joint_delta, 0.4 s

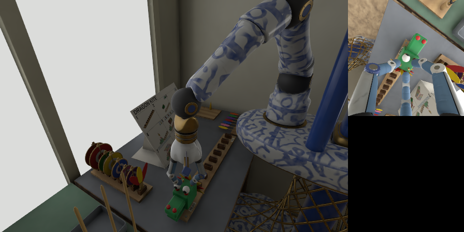R joints -87 41 -21 96 19 46 50, 221 471 162, 1 0 -100, 99 12 1, 28, tips 0 -22 146, 19 11 146, -19 11 146. Torso joints 572. Base. Camera -22 799 592, 58 -67 -46, -77 -63 -4

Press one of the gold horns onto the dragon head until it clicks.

R546427499626489443428481t500501501i499499500m501499500
